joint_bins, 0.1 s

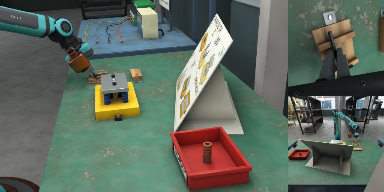R joints -12 -13 124 -24 47 139, 592 48 27, 46 -20 -87, 79 -34 50, 6. Camera 99 -1221 465, 46 80 -38, 85 -52 -6

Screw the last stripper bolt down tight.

128 128 127 129 129 127 1
